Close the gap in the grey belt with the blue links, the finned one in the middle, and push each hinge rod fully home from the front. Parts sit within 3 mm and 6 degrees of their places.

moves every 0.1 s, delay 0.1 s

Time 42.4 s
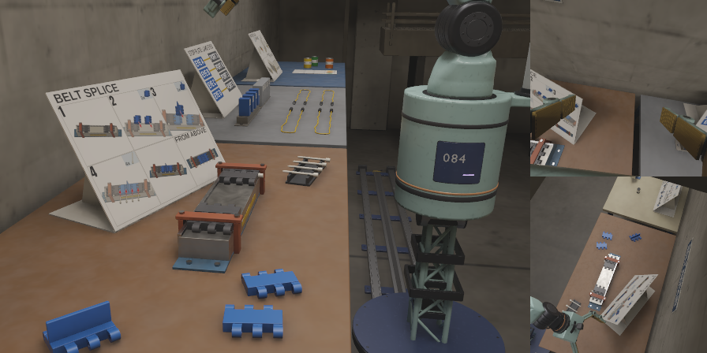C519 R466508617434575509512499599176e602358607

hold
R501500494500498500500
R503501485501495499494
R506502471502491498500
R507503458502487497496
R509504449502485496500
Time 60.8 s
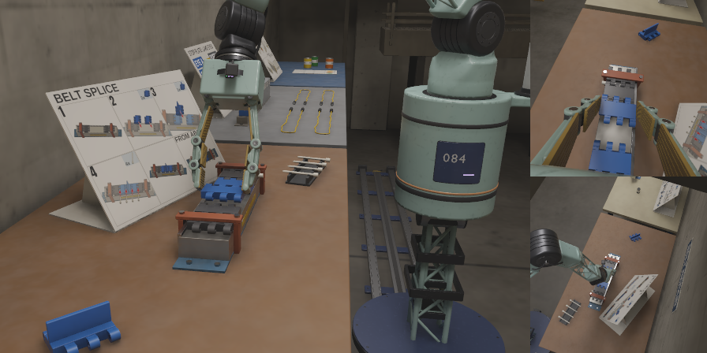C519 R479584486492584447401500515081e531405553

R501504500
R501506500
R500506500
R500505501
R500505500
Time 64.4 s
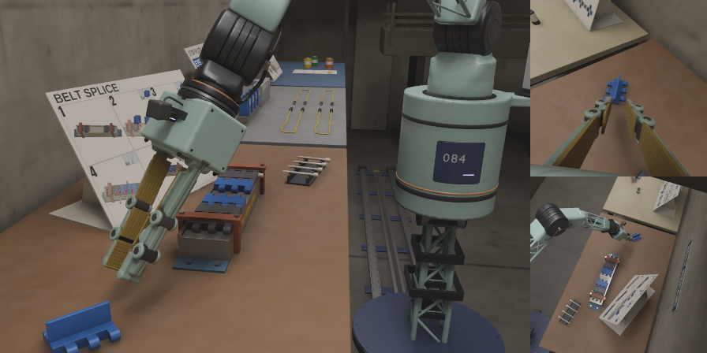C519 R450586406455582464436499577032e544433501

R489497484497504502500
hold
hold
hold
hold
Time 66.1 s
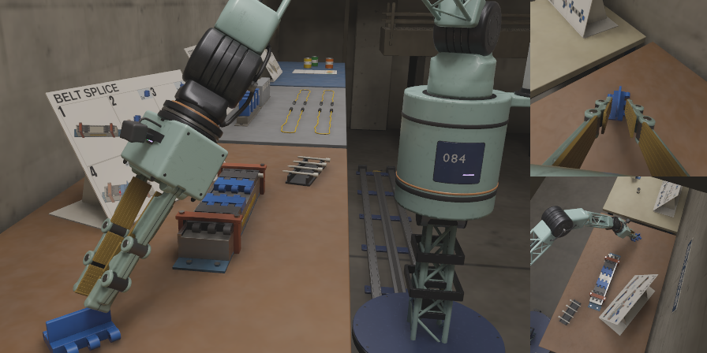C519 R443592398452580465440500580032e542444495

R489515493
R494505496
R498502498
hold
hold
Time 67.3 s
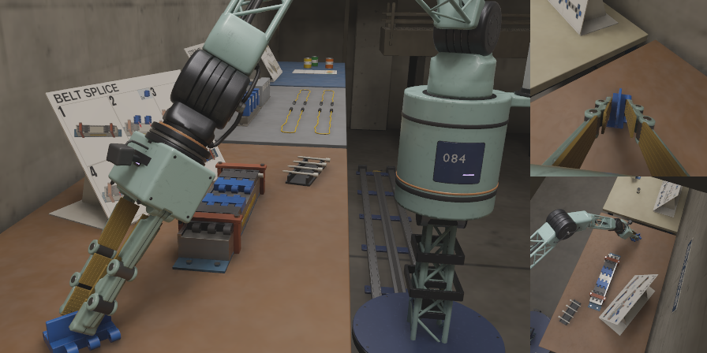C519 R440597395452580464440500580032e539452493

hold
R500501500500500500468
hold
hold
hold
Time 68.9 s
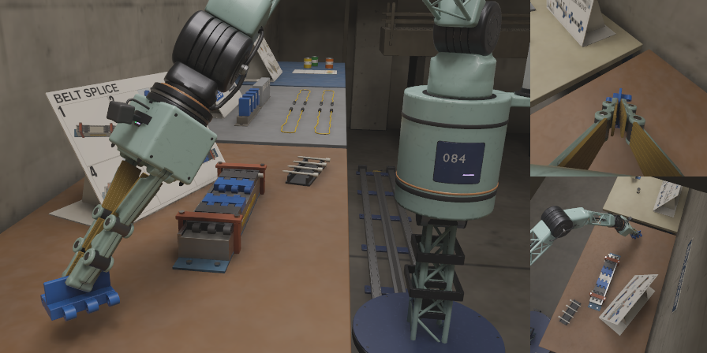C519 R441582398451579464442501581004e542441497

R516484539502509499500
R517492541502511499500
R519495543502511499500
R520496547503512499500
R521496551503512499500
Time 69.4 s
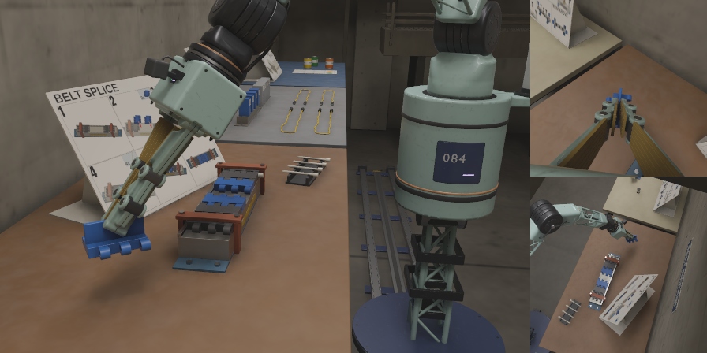C519 R449572417446580472455501589004e550423505

R522497553502513499500
R522498554502513499500
R522500554503513499500
R522500554503513499500
R522501554502513500500
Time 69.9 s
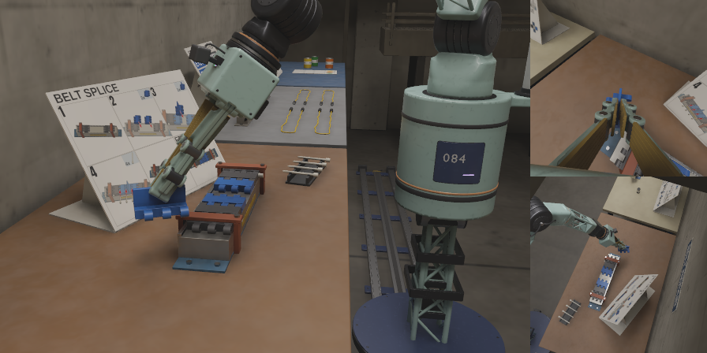C519 R460570444442580483474501597004e557410513

R522502554502513500500
R522503554502513499500
R522504554503513499500
R522506554502513499500
R522507553502513500500
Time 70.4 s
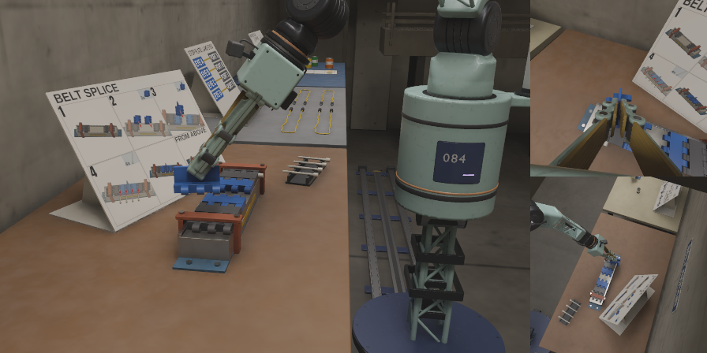C519 R472571471440580495494501600004e562401520

R521510551502512500500
R520513547502511499500
R515517537502509499500
R508520522502506499500
R503517509
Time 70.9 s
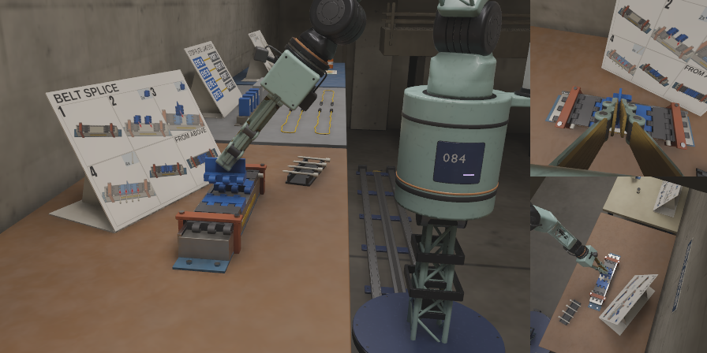C519 R482576495440580506512502599004e562398523

hold
R501502501
hold
hold
hold
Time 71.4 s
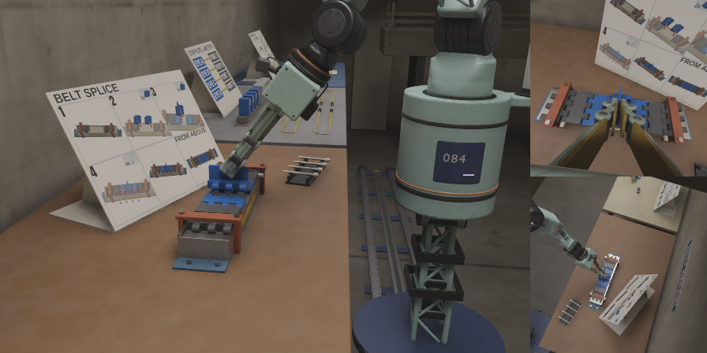C519 R483580498441580509515500599004e560401520

R500501500
R501503500
R501505500
R501505499
R500505499
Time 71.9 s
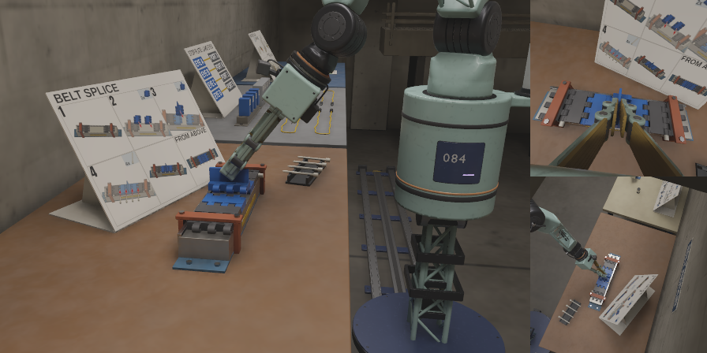C519 R483581498441580509515500599004e560402520

R500506500
R500506500
R500506500
R500505500
R500506500
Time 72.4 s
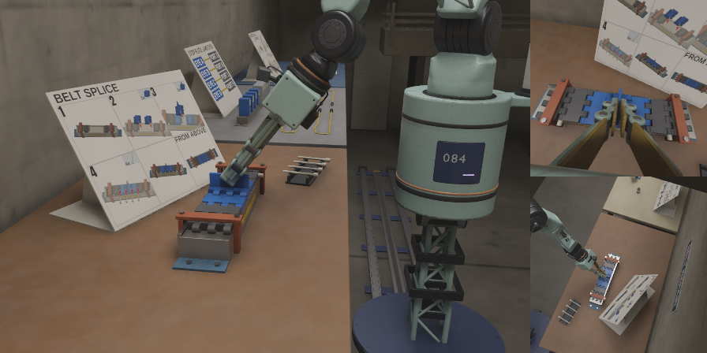C519 R484584498441580509515500599004e559404518

R500504500
R500502500
hold
hold
hold
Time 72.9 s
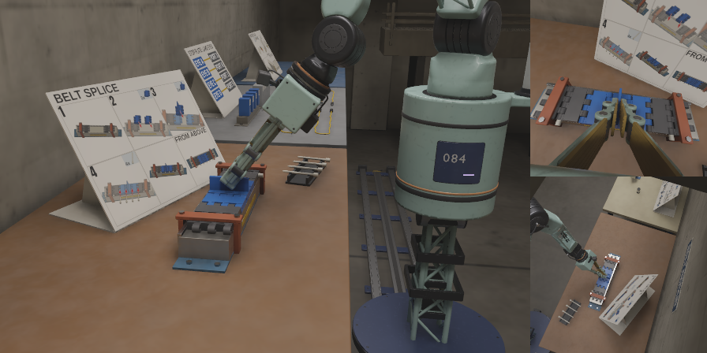C519 R483586498440580509515500599004e558406517

R500500500500500500515
hold
hold
hold
hold
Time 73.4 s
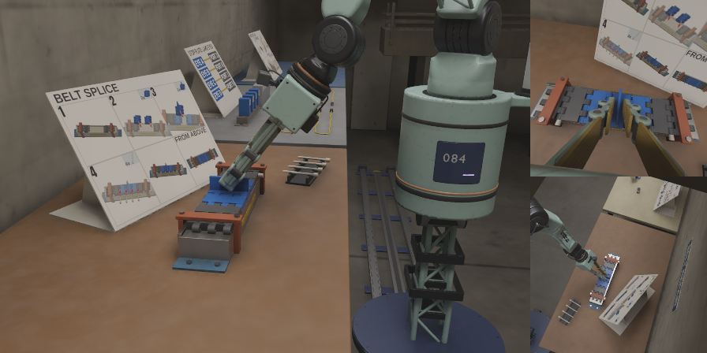C519 R483586498440580509515500599021e558406517

hold
R500491500
R500481500
R501469501
R500464500
R500467500
R500477500
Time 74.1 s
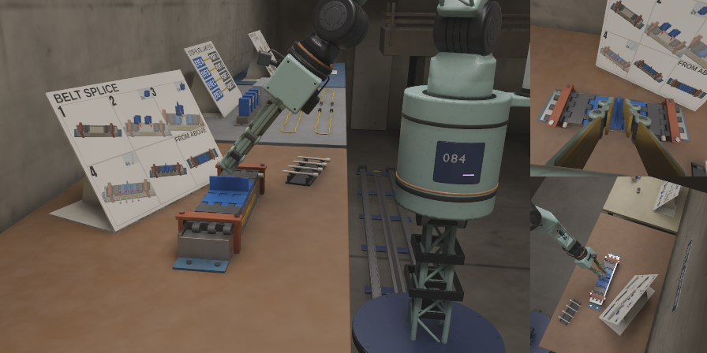C519 R484574498440580508515500599021e563397523

R499489500
hold
hold
hold
hold
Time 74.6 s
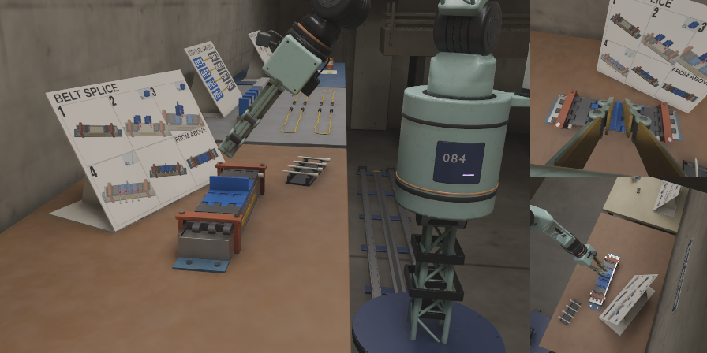C519 R483568498441580509515500599021e566393527

B495500500
B486500500
B475500500
B464500500
B456500499
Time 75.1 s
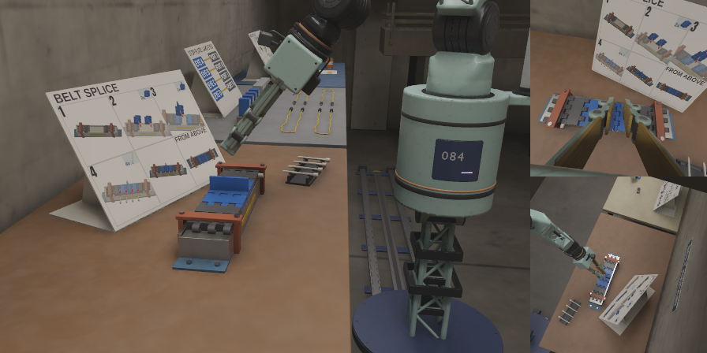C519 R485568505440580509515500599021e567393532

B448500499
B443500500
B438500500
B435500500
B435500499
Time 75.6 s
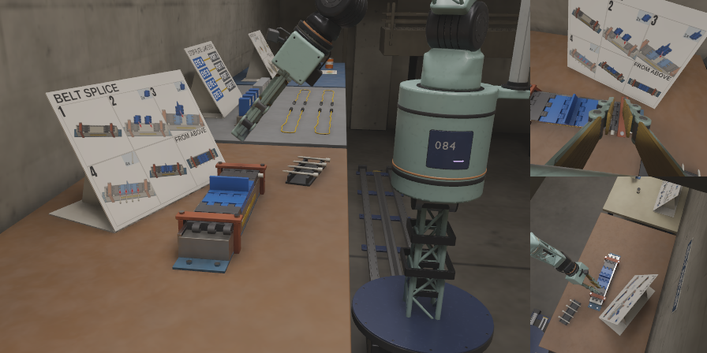C519 R489568534440580509515500599021e571393559

B436500499
B438500499
B442500500
B448500500
B455499500
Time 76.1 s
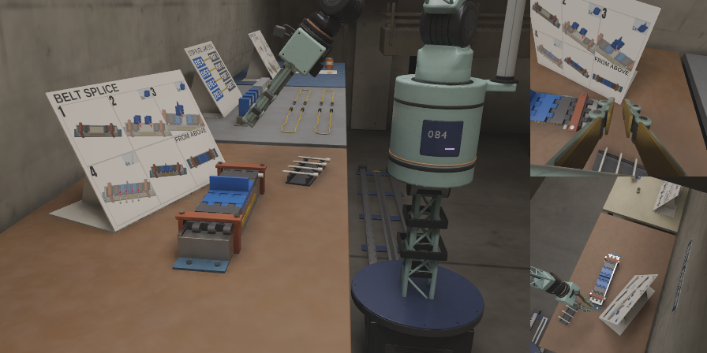C519 R494568566440580509515500599021e576393593

B464499500
B473500500
B484501500
hold
hold
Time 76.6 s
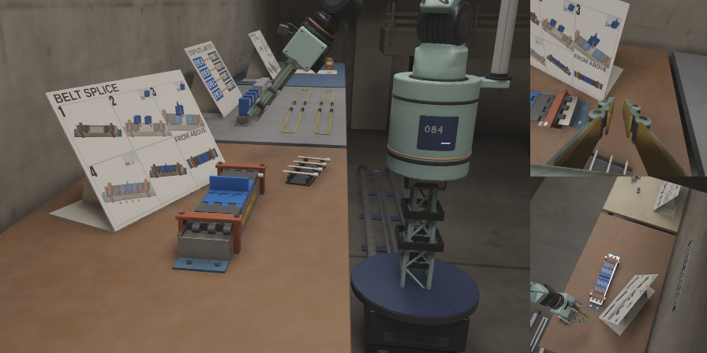C519 R496568581440580508515501599021e579393610

hold
hold
hold
hold
R507503495500501500500
R515507489500502499503
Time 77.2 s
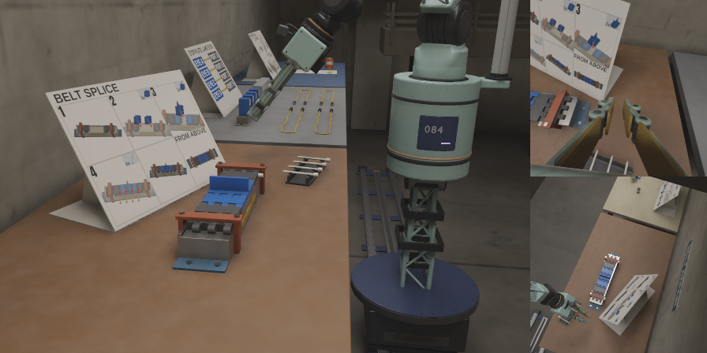C519 R496568581440580509515500599021e579393610

R525512481500503498500
R532516475500504498505
R537518471499504498500
R540519469499504498500
R540519470499505497500
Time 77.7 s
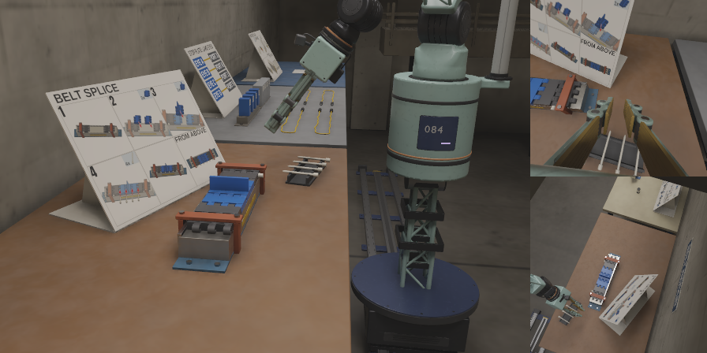C519 R509575571443581512521501598026e585397599

R540520469500505496504
R540520470500504496500
R540520470499504496500
R539518471499504497500
R534517474499504497500
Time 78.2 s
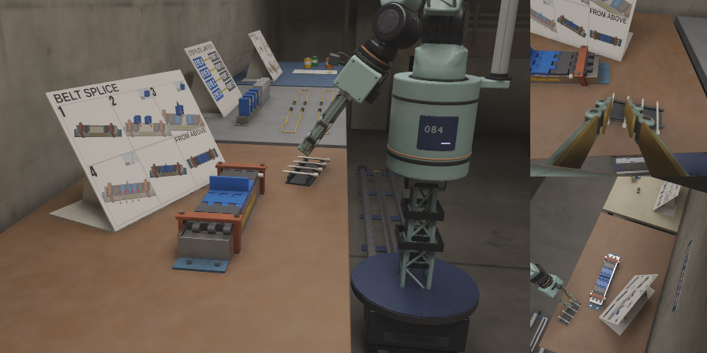C519 R531585555447583516529500596030e596406582

R526513480499503497500
R517509487
R508504493
hold
hold
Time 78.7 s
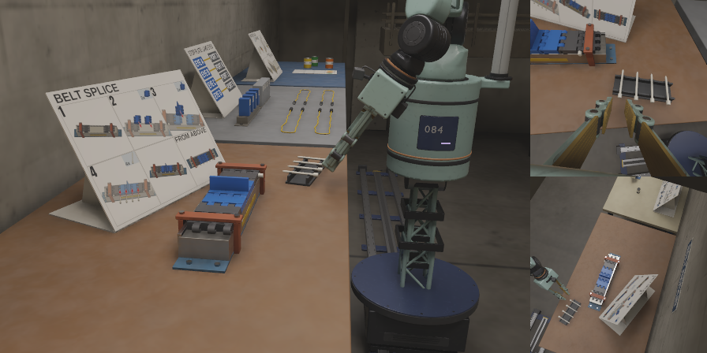C519 R543591545450585518534500594030e603411574

R500500501499500499500
hold
hold
R497505501
R494511503
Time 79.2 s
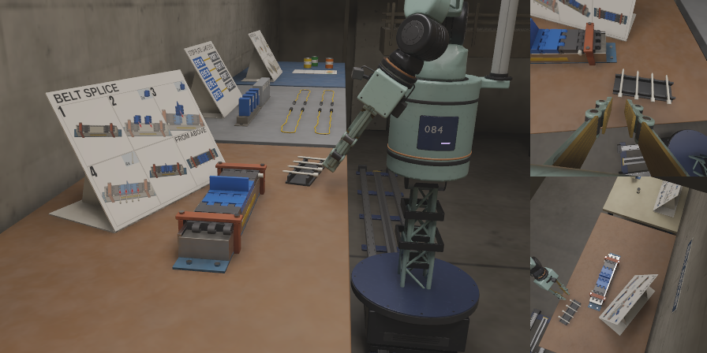C519 R543591545451585517533500594030e602411575

R491519505500501500500
R490521505
R491519504
R494513503
R497506502
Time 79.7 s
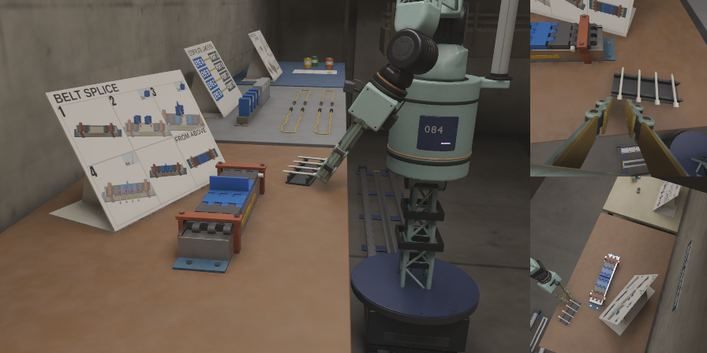C519 R538600547451585518535500594030e597417571

hold
hold
hold
R500500500500500499470
hold
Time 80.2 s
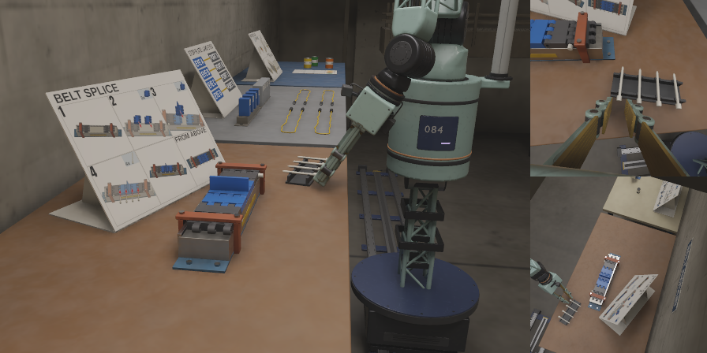C519 R538601548451585518534500594030e596418571

hold
hold
hold
hold
R500498500
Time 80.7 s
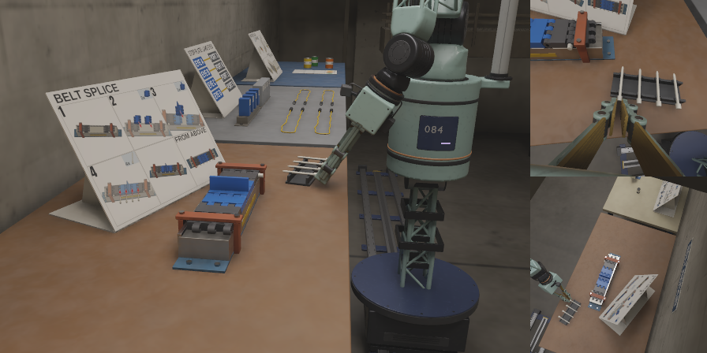C519 R538601548452586518534500594008e596418571

R500491500
R499482498
R497472489500498500500
R493469477500497500500
R489477463500495500500
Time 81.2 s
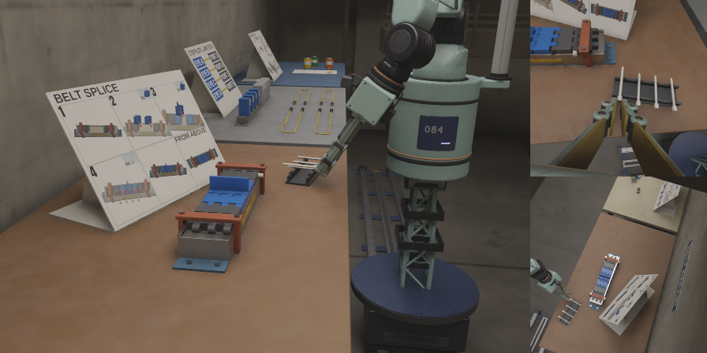C519 R537594546451586517533500594008e598413574

R486491452500493501500
R484499446500492501500
R485501447499491502500
R483505452498491502500
R482510460498492502500
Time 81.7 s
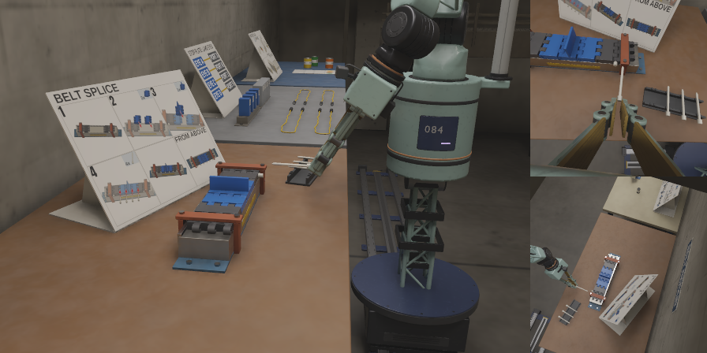C519 R530588523451586513523498597008e598417571

R483514474498495501500
R487515489
R493510498
hold
hold
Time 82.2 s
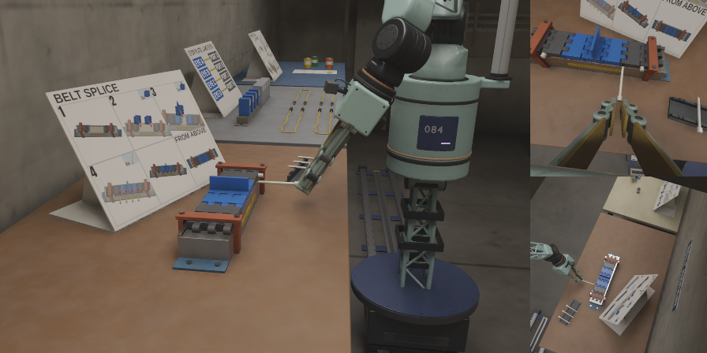C519 R523594511449586509516499599008e594425566

hold
R500501500
hold
R500501499
hold
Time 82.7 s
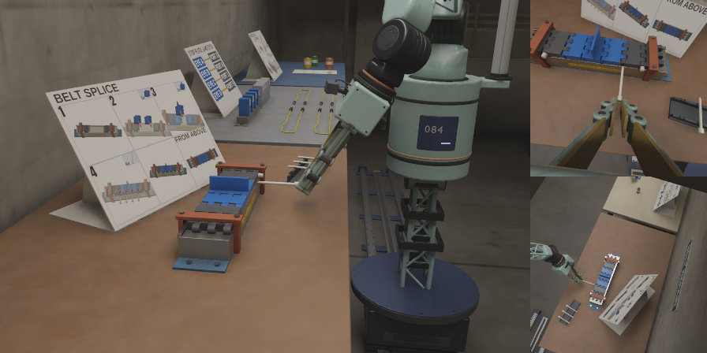C519 R523594511449586508516500599008e594425566

hold
hold
R498500500
R496500500500501499500
R495500500
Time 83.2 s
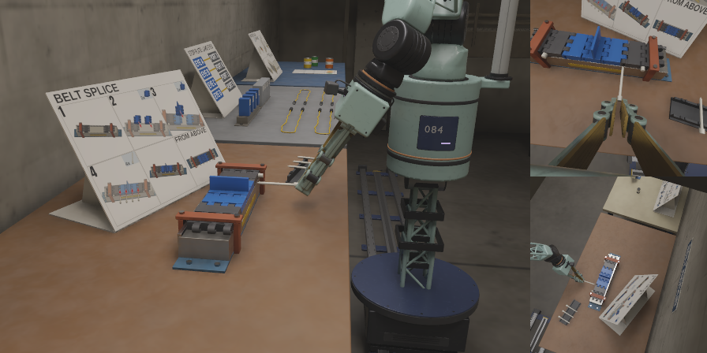C519 R523594511449586508516500599008e594425566

R494499500
R492500501
R490500502
R487500502
R486499502
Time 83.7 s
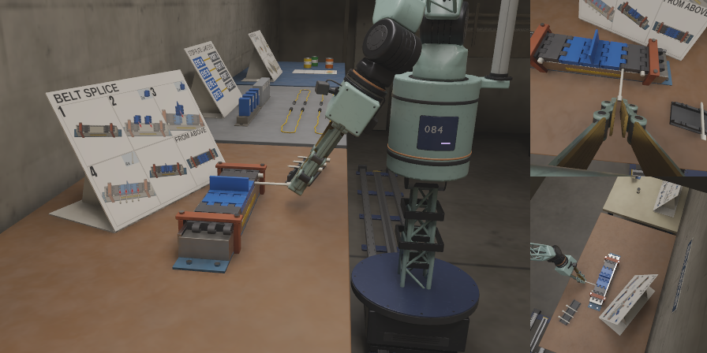C519 R519594511450586509517500599008e592426567

R484500502
R483500503
R483500503499500501500
R484500502
R484500502
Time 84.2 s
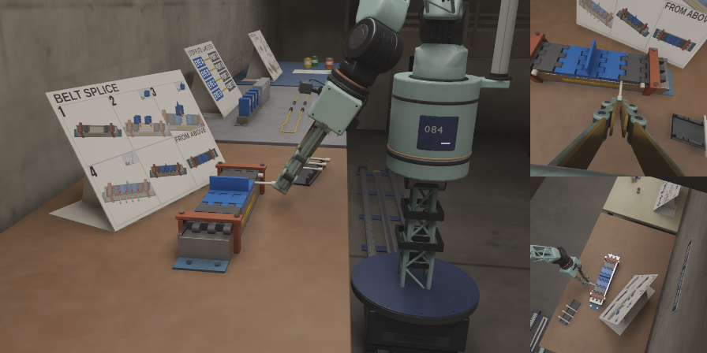C519 R510594513450586508517500599008e586427568

R484500503
R486500503
R488500502
R490500501
R492500501
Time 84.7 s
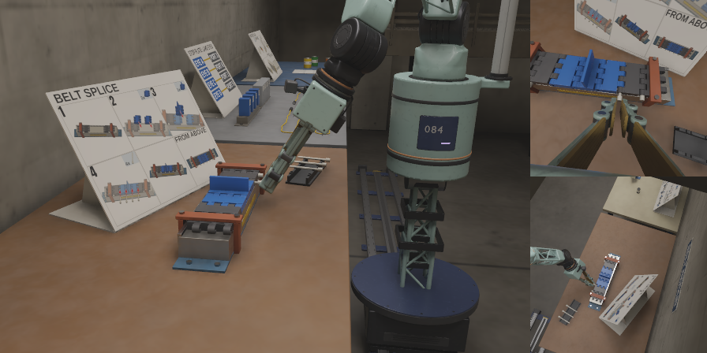C519 R503594514450586508517500599008e582428570

hold
hold
hold
R499500500500500499512
hold
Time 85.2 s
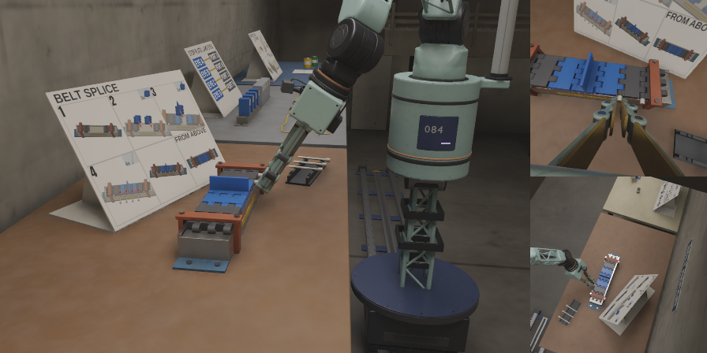C519 R501594514450586508517500599008e581428570

R500500500
hold
hold
hold
hold
hold
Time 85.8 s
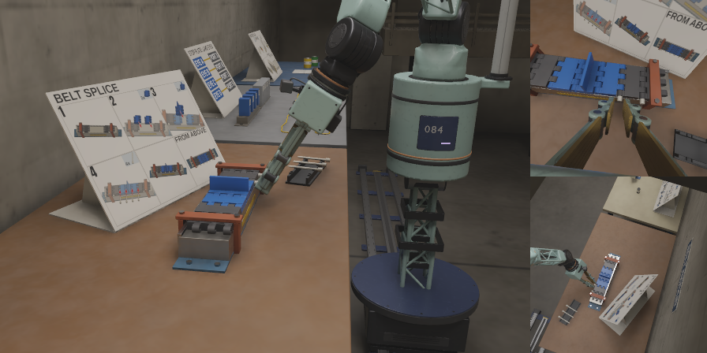C519 R501594514450586508517501599021e581428571

R505492499
R511484501
R523481510500502500500
R532486522501503500504
R538495533501504500500
R539500538501505500506
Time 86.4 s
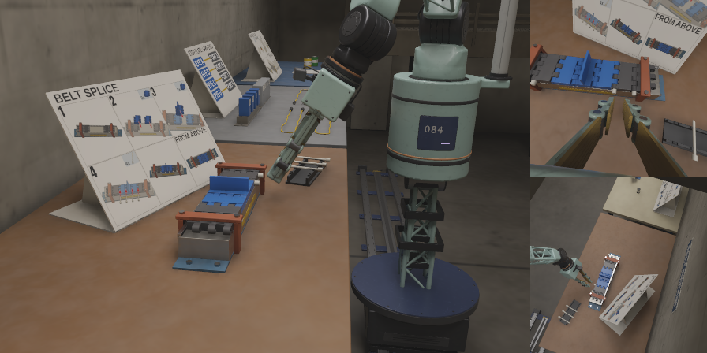C519 R510588518450586509518501598021e587421573

R539504541501506500500
R540504541502506499500
R540504542502506499500
R538504542502506499504
R538505540502506499500
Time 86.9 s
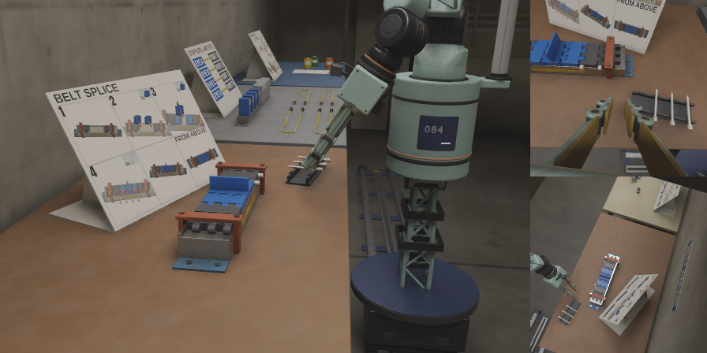C519 R531589539449585512526502597027e597411577

R535504537502506498500
R527504529502505498500
R518503520502504498500
R509502510
R503501504502502499500
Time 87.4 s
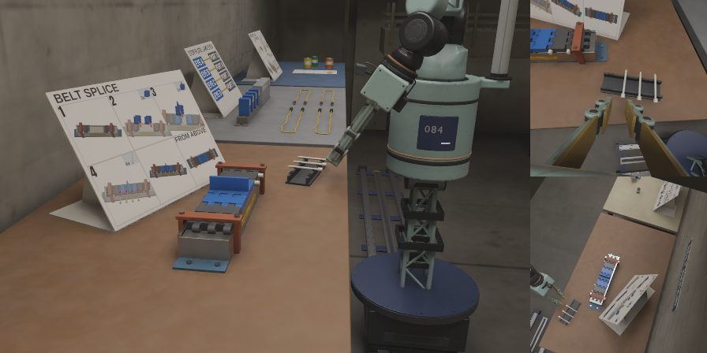C519 R547590555451586515533502595031e604406578

hold
hold
R496506502
R492512503
R488520504
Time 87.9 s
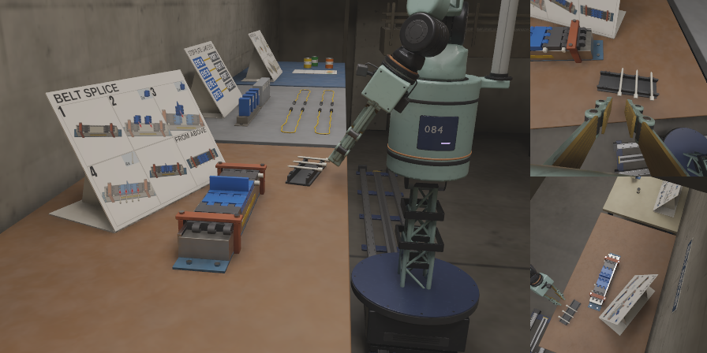C519 R547591556452586517534500594031e603407578

R488522504500501500500
R489519503
R492513503500500500500
R496506502
hold
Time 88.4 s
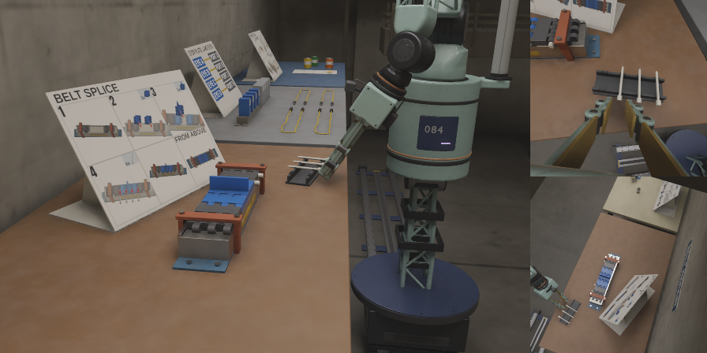C519 R542601558452586519535499594031e596415573

hold
R500500500
R500500500500500500469
R500500500
hold
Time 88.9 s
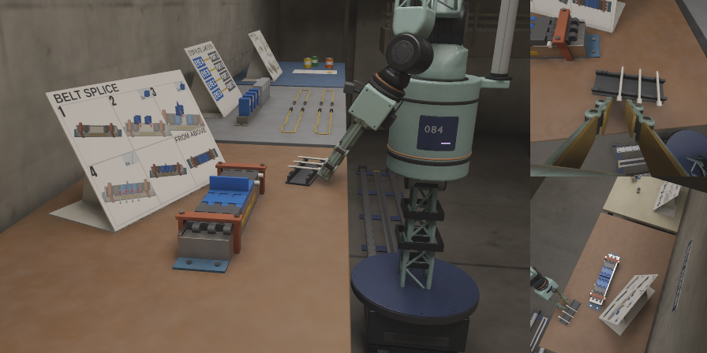C519 R541601558452586518535500594031e596415573

hold
hold
hold
R500499500
R500491500
